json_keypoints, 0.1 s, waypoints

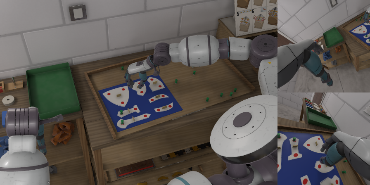R 841 30 81, 2 2 -100, 69 72 3, 22, tips 21 37 154, 34 79 155, 9 80 155. L 561 563 310, 0 0 -100, -100 0 0, 119, tips 21 14 152, 30 -130 154, 6 -130 154. Base. Camera -179 544 1221, 61 -32 -72, -45 -89 1
{"right": {"points": [838.4, 27.2, 201.4, 826.3, 14.9, 80.8, 855.5, 45.6, 82.2], "thumb": [20.8, 36.6, 153.8], "index": [33.7, 79.4, 154.6], "middle": [9.2, 79.6, 154.9]}, "left": {"points": [560.9, 562.6, 429.9, 491.5, 562.5, 309.9, 630.5, 562.5, 310.0], "thumb": [21.4, 13.5, 151.9], "index": [29.9, -129.6, 153.6], "middle": [5.8, -130.1, 154.5]}, "base": [0.0, 0.0, 0.000]}

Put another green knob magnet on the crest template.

{"right": {"points": [913.4, -44.1, 201.0, 902.0, -56.8, 80.3, 931.8, -25.8, 81.9], "thumb": [20.9, 36.4, 153.8], "index": [33.6, 79.2, 154.6], "middle": [9.2, 80.3, 154.9]}, "left": {"points": [561.1, 562.6, 429.8, 491.5, 562.6, 309.9, 630.5, 562.6, 309.8]}, "base": [0.0, -0.1, 0.000]}
